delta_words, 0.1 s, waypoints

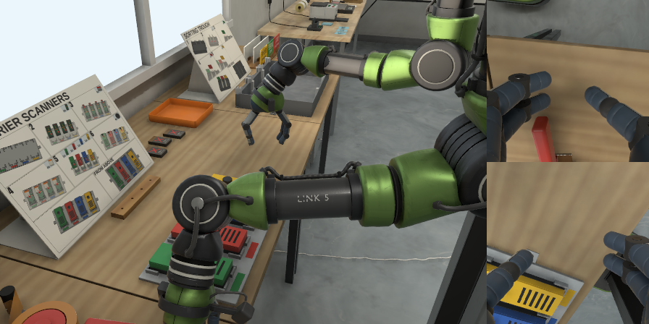R 63 517 985, 0 100 0, 98 0 20, 67, tips 0 -42 145, 12 42 147, -12 41 146. L -70 539 353, 0 100 3, -32 3 -95, 31, tips 0 25 145, 12 -24 146, -12 -24 146. Base. Camera 623, 0 52 86, 100 0 0

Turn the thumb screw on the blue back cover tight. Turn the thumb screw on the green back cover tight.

R left 9 down 1 near 8 ccw 14 tipleft 1 close 23t500512500i500488500m500488500 L left 3 up 3 away 17 ccw 14 tipleft 4 close 1t500500500i500500500m500500500 B500500500
